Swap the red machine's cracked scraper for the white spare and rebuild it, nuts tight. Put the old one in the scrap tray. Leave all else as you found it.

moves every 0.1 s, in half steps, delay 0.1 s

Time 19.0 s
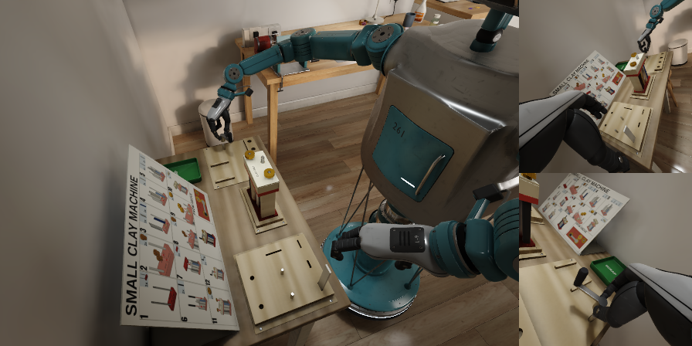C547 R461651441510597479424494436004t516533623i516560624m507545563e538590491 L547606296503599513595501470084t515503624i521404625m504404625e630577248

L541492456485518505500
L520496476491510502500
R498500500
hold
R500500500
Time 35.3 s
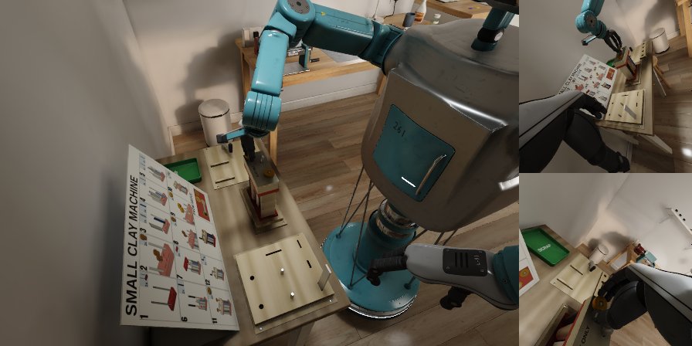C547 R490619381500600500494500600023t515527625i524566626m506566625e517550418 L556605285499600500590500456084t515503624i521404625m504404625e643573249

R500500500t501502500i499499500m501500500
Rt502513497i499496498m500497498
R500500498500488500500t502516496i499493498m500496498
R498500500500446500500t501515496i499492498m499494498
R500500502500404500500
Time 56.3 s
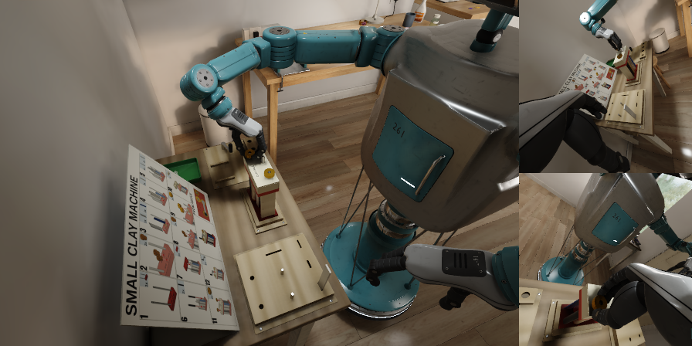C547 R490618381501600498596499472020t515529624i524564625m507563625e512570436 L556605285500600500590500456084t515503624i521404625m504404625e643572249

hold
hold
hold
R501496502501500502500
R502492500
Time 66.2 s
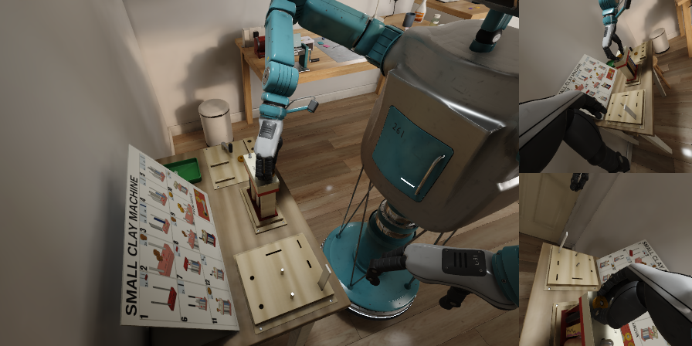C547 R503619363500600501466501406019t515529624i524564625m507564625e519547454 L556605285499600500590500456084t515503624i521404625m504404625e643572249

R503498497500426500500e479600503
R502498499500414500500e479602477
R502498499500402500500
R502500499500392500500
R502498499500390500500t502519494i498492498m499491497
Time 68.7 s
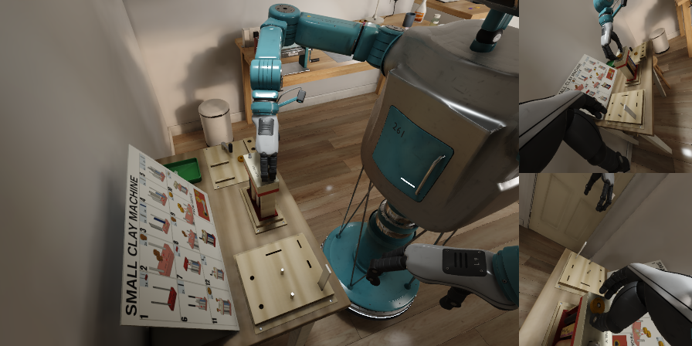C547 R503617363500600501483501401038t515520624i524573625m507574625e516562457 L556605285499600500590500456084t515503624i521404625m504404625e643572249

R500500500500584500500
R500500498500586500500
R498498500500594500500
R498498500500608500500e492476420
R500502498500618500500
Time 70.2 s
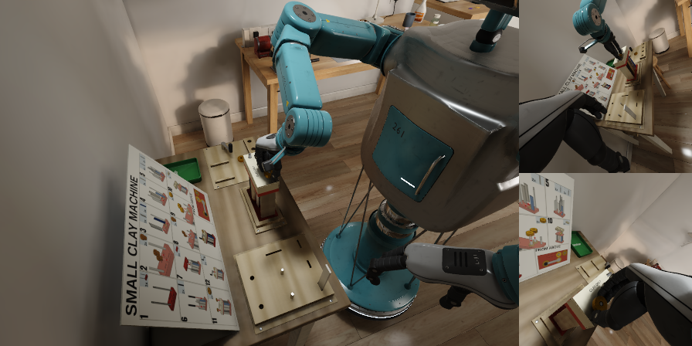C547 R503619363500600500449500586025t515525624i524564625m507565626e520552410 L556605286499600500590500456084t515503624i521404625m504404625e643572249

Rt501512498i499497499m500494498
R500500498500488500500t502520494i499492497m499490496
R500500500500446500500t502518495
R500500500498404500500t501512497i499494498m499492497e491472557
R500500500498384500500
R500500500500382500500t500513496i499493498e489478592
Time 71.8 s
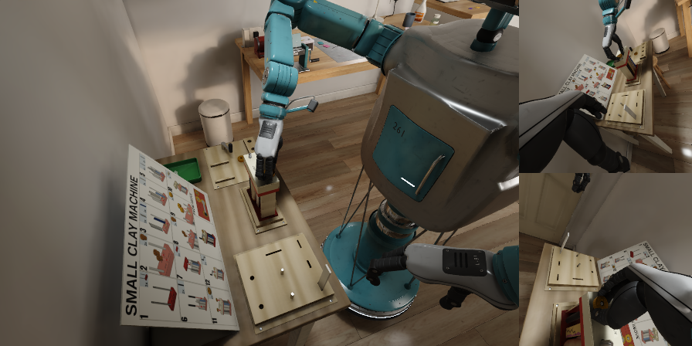C547 R503619363500600501468501405020t515529624i523564625m505563625e518550455 L556605285499600500590500456084t515503624i521404625m504404625e643572249

R502498499500424502500e481592495
R500498498500412500500e480604473
R500500498500400500500t499510497i500496499m501495498
R502500500500390500500t500503500i500499500m500499500
R502498499500394500500t500499500i500501500m500501500
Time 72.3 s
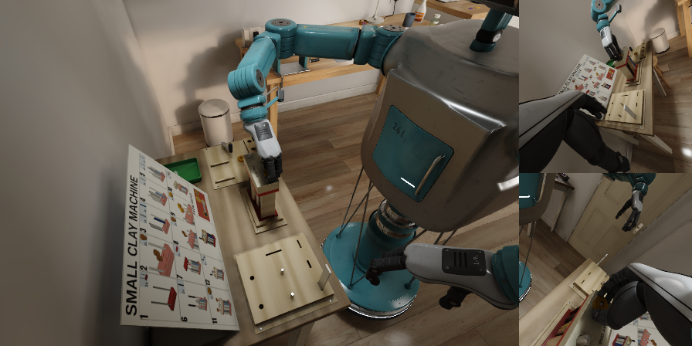C547 R503619363500600500541500409020t515528624i524564625m506563625e513571451 L556605286499600500590500456084t515503624i521404625m504404625e643572249

R502494499500434500500t500499500i499501500m499501500
R500492500501486502500t499499500i500502500m500502500
R500490502503548503500t499499499i500503500m500503500
R500490502502594500500t500495499i500507500m500508500e509478584
R500492502500606500500t500495500m500508500
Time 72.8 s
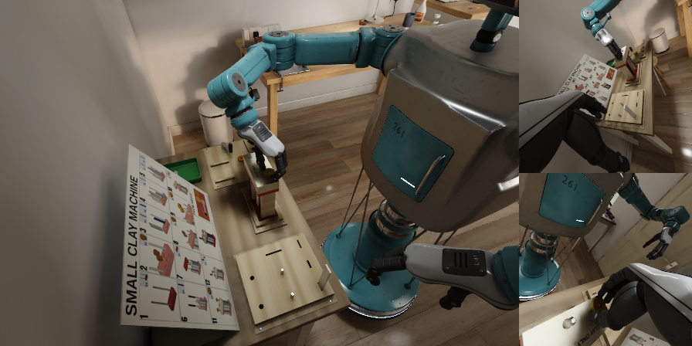C547 R503617363500600500562500422026t515525624i523567625m505566625e513572447 L556605285499600500590500456084t515503624i521404625m504404625e643572249

R500496500500600500500i500505500m501506500e515456565
R502500499500592500500
R502500500498588500500
R502500500498584500500e509456512
R500500500498584500500
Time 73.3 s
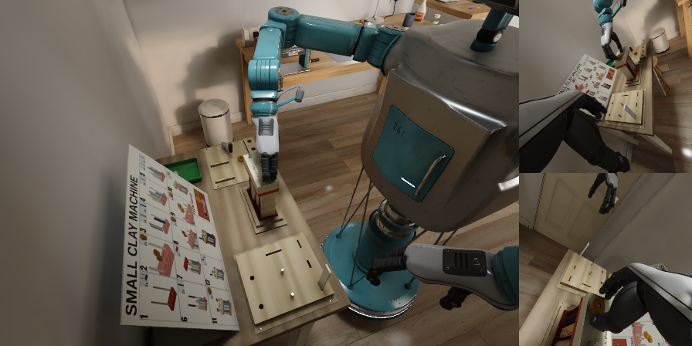C547 R503617363500600501487501401038t515520624i523573625m506573625e516563458 L556605285499600500590500456084t515503624i521404625m504404625e643572249

R500500500500588500500
R498498500500592500500e494476455
R498500500500602500500
R499500498500612500500e491478407
R499504498500618500500
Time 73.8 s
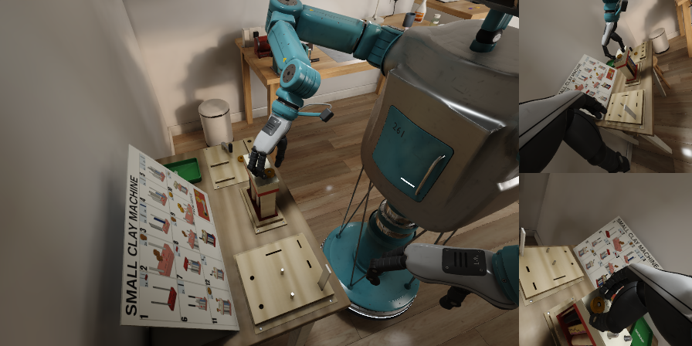C547 R504617363500600501418501443038t515520624i523573625m506573625e515555449 L556605286499600500590500456084t515503624i521404625m504404625e643572249

R498508500500620502500t500504500i500498500m500497500e500494385
R500514500500622500500t500506500i500496500m500495500e506506386
R500512500500622500500t500506500m500495500e515500393
R502508500502620499500t500505500i500496500m500495500e525486403
R502502499502612500500t500505500i500496500m500495500e530478415
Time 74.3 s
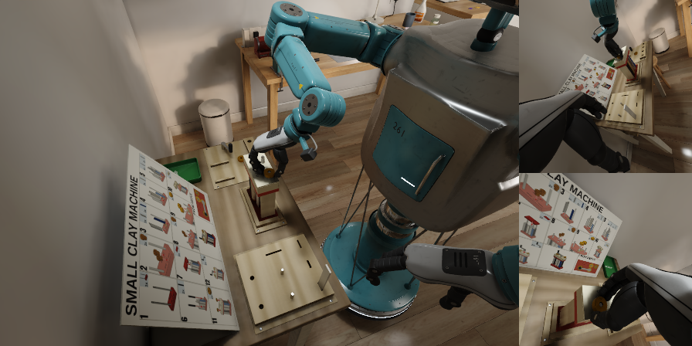C547 R503619363500600499412500547029t515525625i523570625m506569625e516554421 L556605285499600500590500456084t515503624i521404625m504404625e643572249

R502498499500570502500t500500499i500496500m500495500e522480450
R502500500500526500500t500499500i500496500m500495500
Rt500501499i500501500m500499499
Rt501509498i500499499m500497498
Rt501515497i500496499m500496498
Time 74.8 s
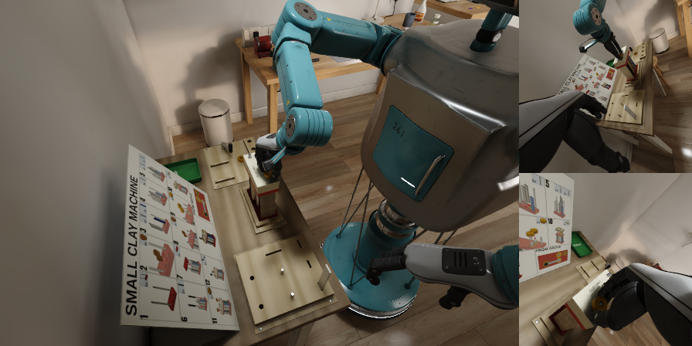C547 R503619363500600500449500586024t515526624i523566625m506564626e520551410 L556604286499600500590500456084t515503624i521404625m504404625e643572249

Rt501517496i499493498m500493497
R498500500500474500500t501515496
R498500500500426500500i499493498m499492497
R498500500498392500500e490468570
R498500500498382500500
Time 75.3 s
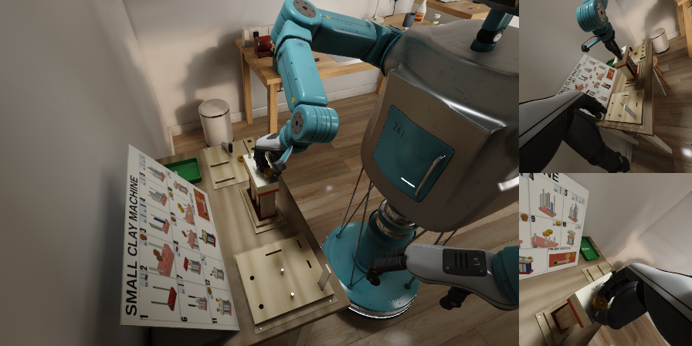C547 R504619363500600500429500571020t515529624i523565625m506564625e519549414 L556605285499600500590500456084t515503624i521404625m504404625e643572249

R498500500500382500500
R498500500500382500500e492494605
R500500498500382500500
R500500498500380498500
R500500498499390498500e504520589
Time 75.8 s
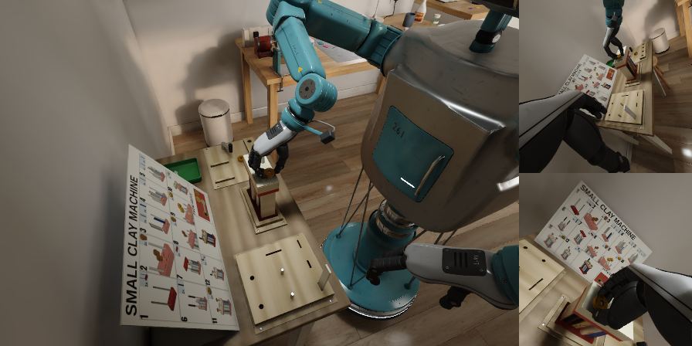C547 R503619363500600500405500470020t515529624i524565625m506564625e517546439 L556605286499600500590500456084t515503624i521404625m504404625e643573249

R500500498498406500500e511498560
R502500499500418500500
R502500499500424500500
R501500496498428500500
R501500496498428500500e486570517
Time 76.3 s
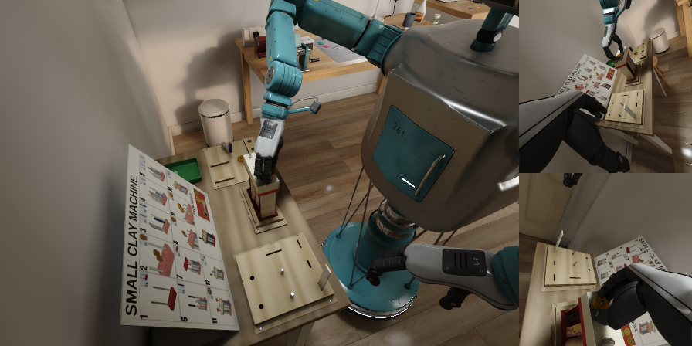C547 R503619363500600501461501408020t515529624i524565625m506564625e518548454 L556605285500600500590500456084t515503624i521404625m504404625e643572249

R503500497500426500500e480596508
R503500497500416500500e479606485
R502500499500406500500m500494498
R502500499500396500500t501507498i500497499m500498499
R502500499502386500500t500499500i499500500m500501500
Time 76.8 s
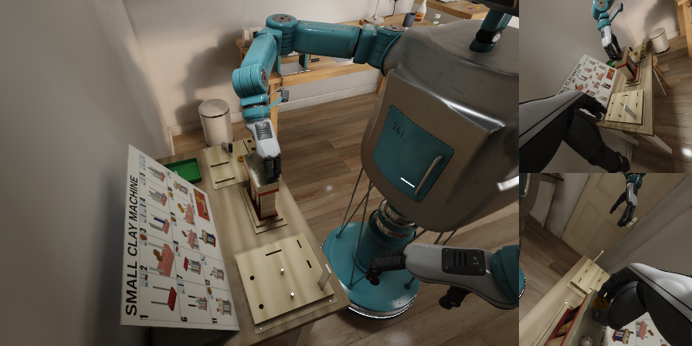C547 R503619363500600500532500405020t515528624i524564625m506563625e514569453 L556605286499600500590500456084t515503624i521404625m504404625e643572249

R504496499500410498500i500501500
R504494499500456498500t499499500i500502500m500502500
R502492500502518500500t500499500i500503500m500503500
R501488502504576501500t500498500i500504500m500504500
R501490502502604500500t500495499i500506500m500507500e512474589
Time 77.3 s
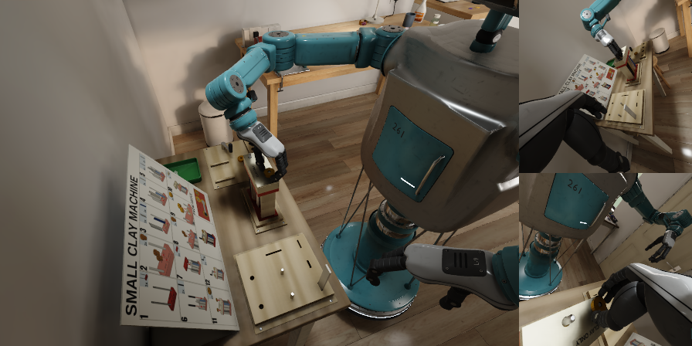C547 R503618363500600499575499433026t514525624i524567625m506565625e512573440 L556605285499600500590500456084t515503624i521404625m504404625e643572249

R501494502500602500500t500495500e515458575
R500498500498596500500m501505500
R500500500498588500500t501499500e515450534
R500500500498582500500
R500500500500582500500
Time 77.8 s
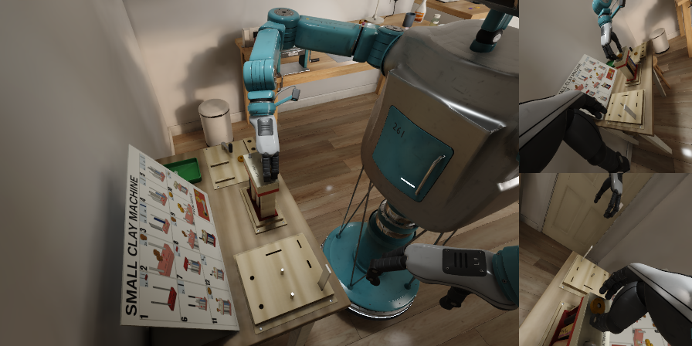C547 R503617363500600500495500400038t515520624i524573625m506573625e516563457 L556605285499600500590500456084t515503624i521404625m504404625e643572249

R500500500500584500500e503462486
R500500498500584500500
R500500498500590500500
R498498500498604500500
R498500500498616500500e492482404
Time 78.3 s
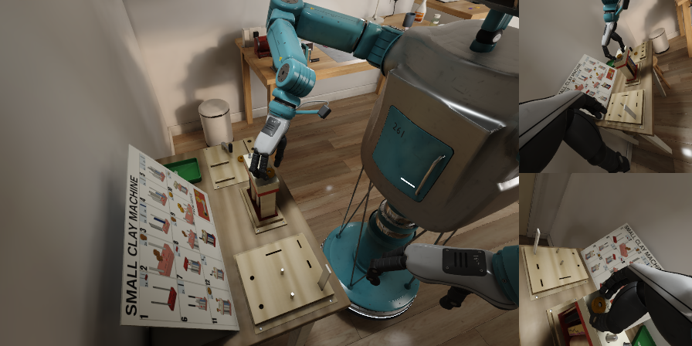C547 R504617363500600501427501432038t515520624i524573625m507574625e516554452 L556605286499600500590500456084t515503624i521404625m504404625e643572249

R499506498500620500500
R500510498502620500500t500504500i500497500m500496500e503496384
R502512500502620500500e508506389 Le500504502
R502510500502620500500t500504500m500496500e518498397
R502508500500620500500t500503500i500497500m500496500e524492405
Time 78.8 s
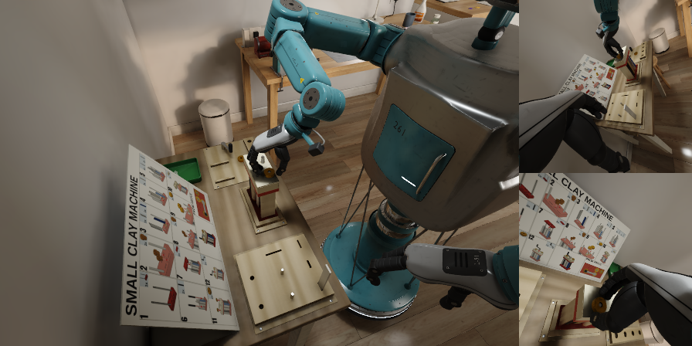C547 R503618363500600500405500533033t515523624i524571625m507571625e516552425 L556604285499600500590500456084t515503624i521404625m504404625e643572249

R500500498500602500500t500503500m500496500e526482426
R502500500500556500500t500503500i500497500m500496500
R500498500500518500500t500503500i500497500m500496500
Rt500503500m500501500
Rt499499500i500497500
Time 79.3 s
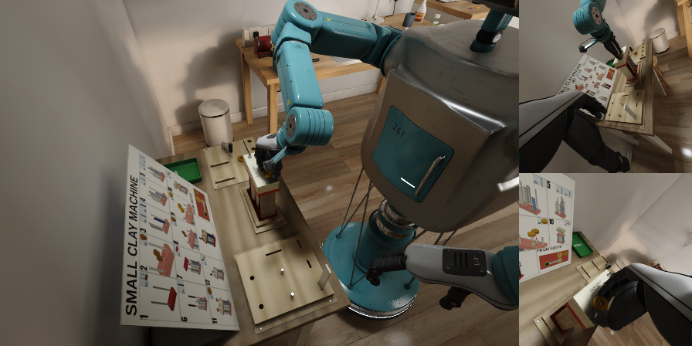C547 R504619363500600500449500586024t516527624i524567625m507566625e520551410 L556604286499600500590500456084t515503624i521404625m504404625e643573249

Ri500499500m500502500
R500500500500496500500t500504499m500497499
R500500500500460500500t501507499i500499500m500495499
R500500500500414500500e492472552
R500500502500388500500t500507498i499497499m500496499
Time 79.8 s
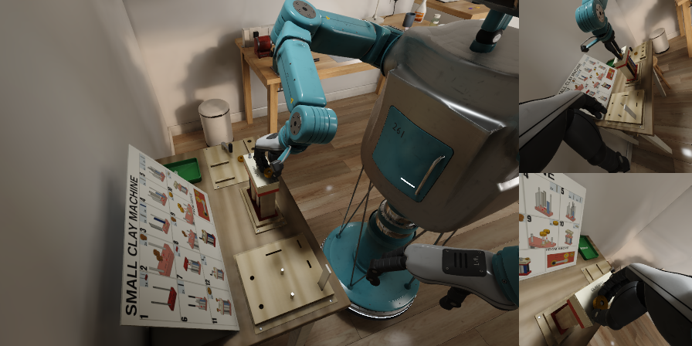C547 R504619363500600500432500574022t516529624i524566625m507565625e520550411 L556605285499600500590500456084t515503624i521404625m504404625e643573249

R498500501500382500500t500508498i499496499
R498500500500380500500t499510498i499495499m500495499e488488602
R500500500498380500500t499511497m500495498
R500500500499382498500t500513497i500495499m500494498e498506615
R500500500500382498500t500513496
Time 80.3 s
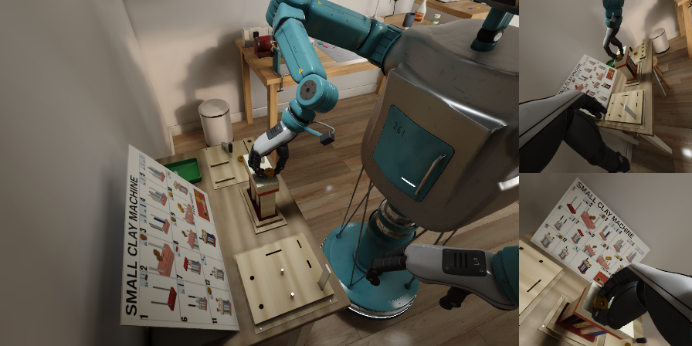C547 R503619363501600500407501463020t515529624i524565625m507565625e517546441 L556605286499600500590500456084t515503624i521404625m504404625e643573249

R500500498500394500500e506514578
R500500498498412500500i499495498e509502549
R502500500498420500500
R500500498500424500500
R500500498500428500500e490542514
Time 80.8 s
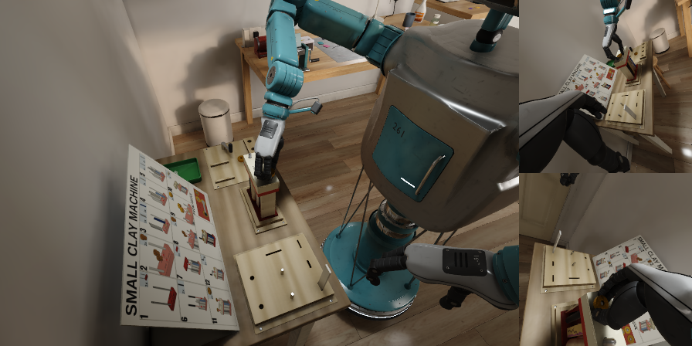C547 R503619363500600500458500409020t515530624i524565625m507565625e518548454 L556605285499600500590500456084t515503624i521404625m504404625e643573249

R501500496498428500500e483574510
R500500498498424500500e481598504
R500498498500414500500e480602479
R500500498502402500500t501511497i499497499m499495498
R502500499500392500500t500504499i500499500m500498499
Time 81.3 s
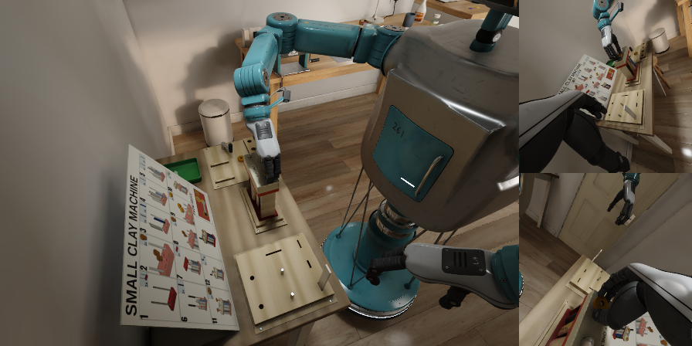C547 R503619363500600500528500404020t515529624i524564624m507564625e514567455 L556605286499600500590500456084t515503624i521404625m504404625e643573249

R502498499500390500500t499500500i500501500m500501500
R502496499500424500500t499499500
R502494499500472500500t499498500i500502500m500502500
R502490500502536500500t499498500i500503500m500503500
R501488502504588501500t499496499i500505500m500507500e507478576
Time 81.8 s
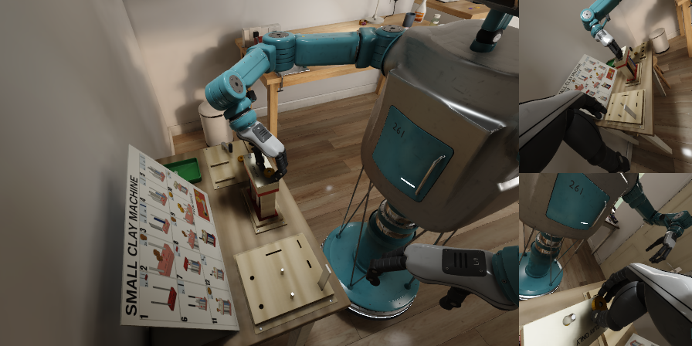C547 R503618363501600499577499436026t515525624i524566625m506566625e512574439 L556605285499600500590500456084t515503624i521404625m504404625e643573249

R501492502502606500500t500495500i500505501e514468590
R502496500500602500500m500505500e516456572
R500498500498594500500i500503500
R500500500498586500500
R500500500498580500500i500501500e510456511
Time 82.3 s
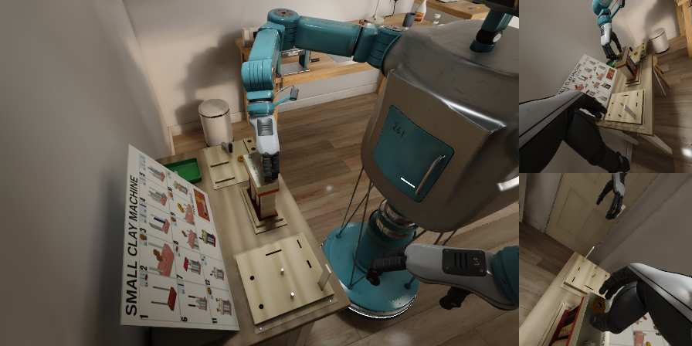C547 R503617363500600500498500400037t515520624i524572625m506573625e515565456 L556605285499600500590500456084t515503624i521404625m504404625e643573249

R500500500500580500500e507450496
R500500498500584500500
R500500498500586500500
R498500500500594500500
R498498500500608500500e490478420
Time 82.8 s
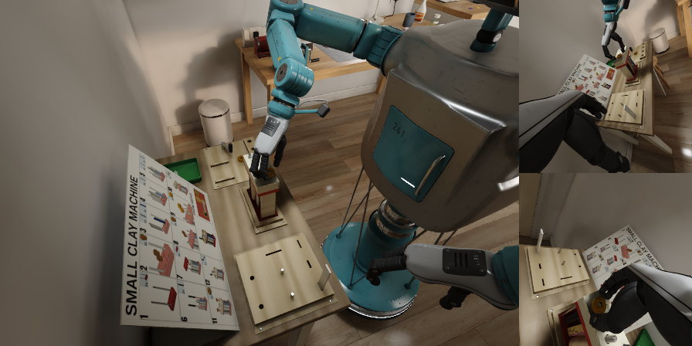C547 R504617363500600501429501429038t515520624i524573625m506573625e516555454 L556605285499600500590500456084t515503624i521404625m504404625e643573249

R500502498500618500500
R500506498500620502500e498490387
R500512500500620500500t501505500i500495500m500496500
R500512500500620500500e511504392
R502510500502620500500t500505500i500495500m500496500e519498400
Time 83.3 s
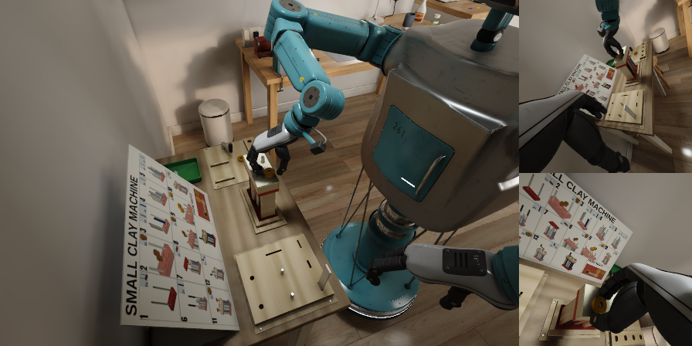C547 R503618363501600499404501528034t515522624i524571625m506571625e515553429 L556605285500600500590500456084t515503624i521404625m504404625e643573249

R500504500502620500500t500504500i500495500m500496500e528486408
R502500500500590500500t500504500i500495500m500496500e524480434
R500500498500542500500t500504500i500495500m500496500
Rt500499500i500499500m500496500
Ri500500499m500498500
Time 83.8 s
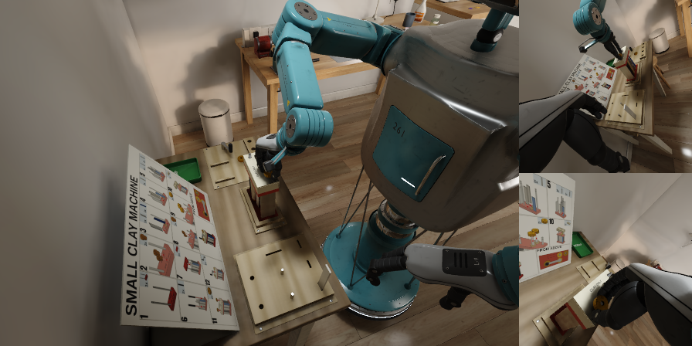C547 R503619363500600500449500586023t515527624i524565626m506566625e520550410 L556605285499600500590500456084t515503624i521404625m504404625e643573249

R502500500t501506499i499496499
Rt501513497i499493498m500496498
R500500500500488500500t501509498i499494499m500497499
R500500500500446500500t501509498i499494499m500496499
R500500500500404500500t501510498i499493499m500496499
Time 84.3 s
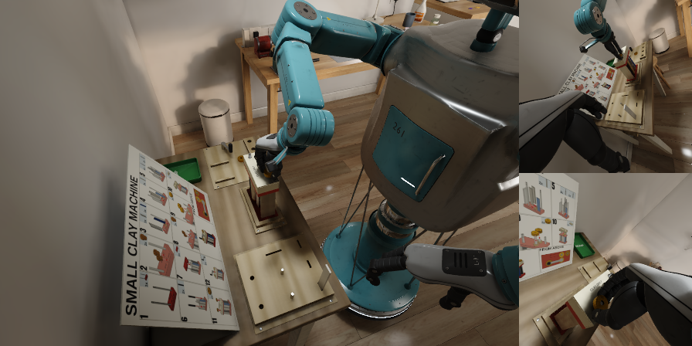C547 R503619363500600500441500581021t515528624i524565625m507564625e520550410 L556605285499600500590500456084t515503624i521404625m504404625e643573249

R500500500498384500500i499493498e487474581
R500500500498382500500t500511497i499492498m500496498
R500500500500382500500t500513497m500495498e491490601
R500500500500382500500t501514496i499491498
R502500500500382498500i499492497e500510607
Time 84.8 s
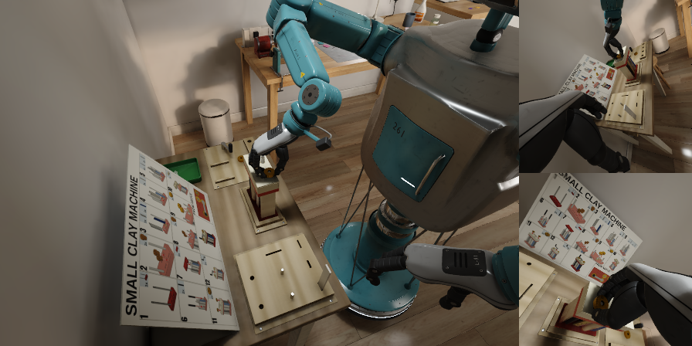C547 R503619363500600500401500489020t515529624i524564626m507564625e517545431 L556605286499600500590500456084t515503624i521404625m504404625e643573249

R502500499500384498500
R502500499500398500500i498491497e508508570
R502500500498414500500e510498544
R502500499500422498500
R500500498500426500500
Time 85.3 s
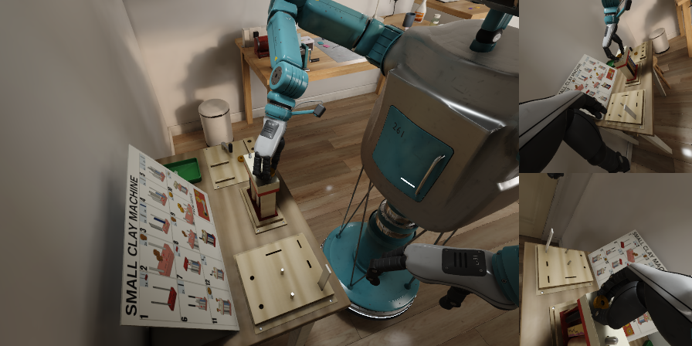C547 R503619363500600500450501413020t515529624i524564625m507564625e518547453 L556605285499600500590500456084t515503624i521404625m504404625e643573249

R500500498498428500500e486558517
R502500499498430500500e481588512
R502498499500422500500e480604497
R502498499500410500500e481596469
R502500500500398500500t500509498i499495499m500497499
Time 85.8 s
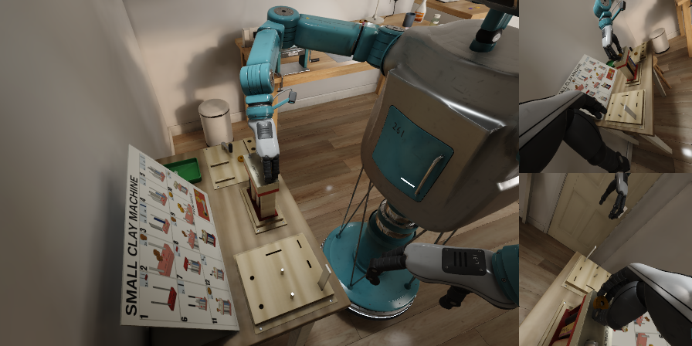C547 R503619363500600500516500401020t515528624i524563625m507564625e515563456 L556604286499600500590500456084t515503624i521404625m504404625e643573249

R502500499500388500500t500502500i500499500m500499500
R502498499500396500500t500499500i500501500m500501500
R502492499500438500500t500499500i500501500m500502500
R502488500501494502500t499499500i500502500m500503500
R500486502501554502500t499499500i500503500m500503500e504480552
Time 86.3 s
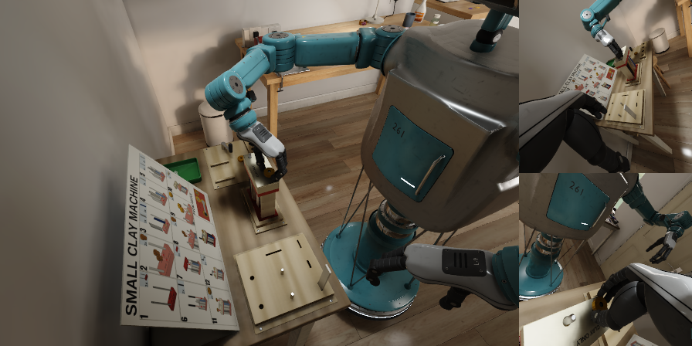C547 R503618363501600499579499439025t515525625i524565626m507565625e512574438 L556605285499600500590500456084t515503624i521404625m504404625e643573249

R500488502502594500500t500494499i500508500m500507500e509474582
R500494502500606500500e515470586
R500498500500602500500t500496500e517456568
R500500498498594500500
R502498499498586500500
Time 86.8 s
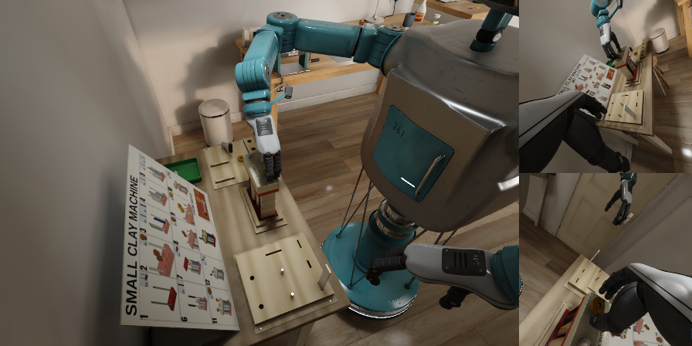C547 R503616363500600501509501400038t515520624i524573626m507573625e515566455 L556605285499600500590500456084t515503624i521404625m504404625e643573249

R502500500498582500500m500501500
R500500500500584498500e501482496
R500500500500588498500
R498500500500596500500
R498500500500606502500
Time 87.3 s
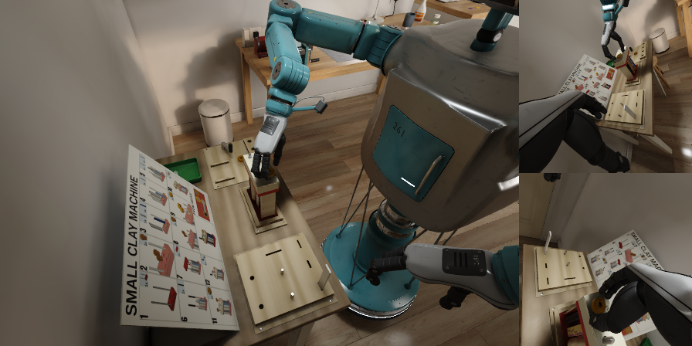C547 R504616363501600501436501424038t515520624i524573626m507574625e516559456 L556605286499600500590500456084t515503624i521404625m504404625e643573249

R499498498500614502500
R499498498500618500500e495484392
R500502500500620500500
R502508500502620500500e514472386
R502514500502618499500t500505500i500495500m500496500e525460387
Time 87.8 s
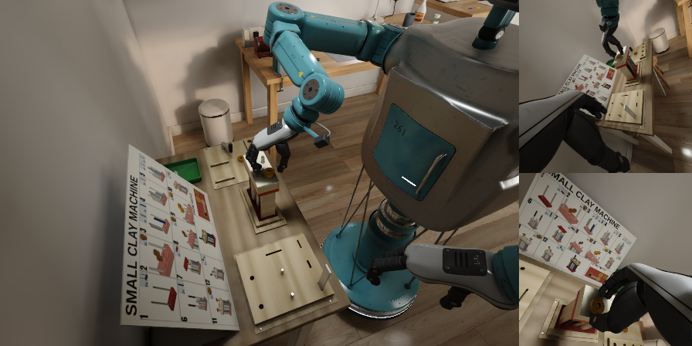C547 R504616363501600499402501518038t515520624i524573626m507574625e514556432 L556605286500600500590500456084t515503624i521404625m504404625e643572249

R498510500502618500500t500506500i500494500e529472404
R500508500502618500500i500494500m500496500e528488414
R502502500500618500500t500505500i500494500m500496500e532490423 Le502494499
R502502499500600502500t500504500i500494500m500496500e523500444
R499500498500554502500t500505500i500494500m500496500
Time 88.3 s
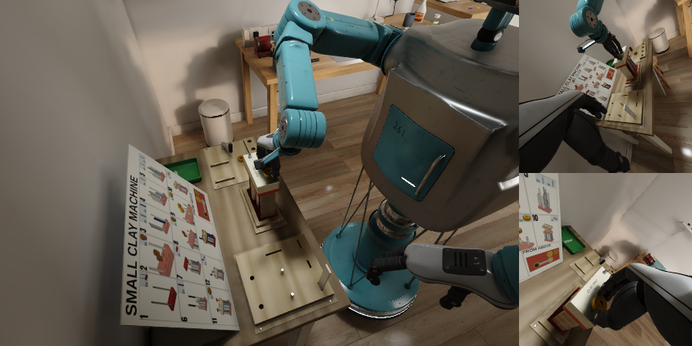C547 R504619363500600500470500595025t515526625i524565626m507568625e521550408 L556605285499600500590500456084t515503624i521404625m504404625e643572249

R500500500500516500500t500499499i499499499m500496500
Rt501499500m500495500
Rm500495500
R500500498500480500500t501503500i500497500m500500499
R500500500500436500500t501510498i499494499m500498499e498474524
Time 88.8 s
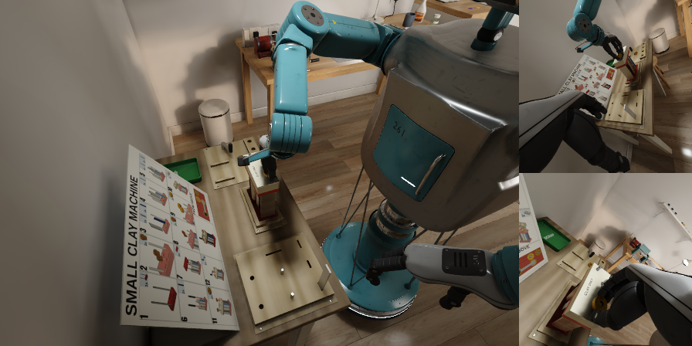C547 R503619363500600500483500599023t515526625i524565625m507564626e523551404 L556605285499600500590500456084t515503624i521404625m504404625e643572249

R500500500500398500500t501515496i499491498m499495498
R500500500500382498500t500516495i499490497m499493497e494456562
R498500500500380498500i499490497m500493497
R500500500498380500500
R500500500498382500500e488486596
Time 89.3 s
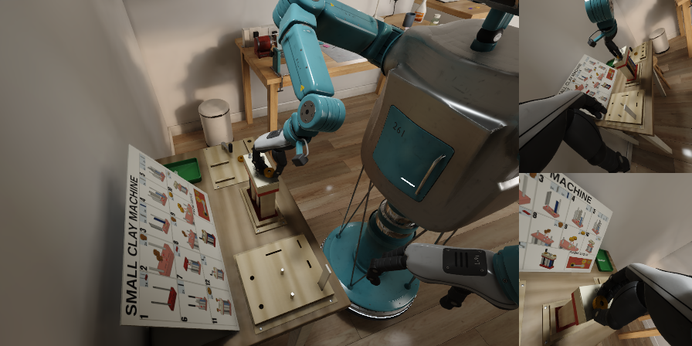C547 R503619363500600500409500542019t515529624i525563625m506563625e521542416 L556604286499600500590500456084t515503624i521404625m504404625e643572249

R500500500500382500500
R502500499500382500500e493506609
R502500499500382498500
R502500499500390498500e502516587
R502500499498408500500e508504555
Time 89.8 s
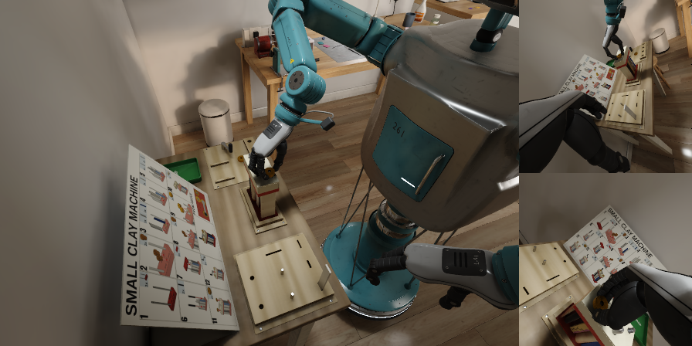C547 R503619363500600501420501439019t515529624i525563625m507563625e519542444 L556605286499600500590500456084t515503624i521404625m504404625e643572249

R502500500498426500500
R502500500500432498500
R500500498500434500500e491534520
R500498498498434500500e480572522
R502498499498432500500e477594517
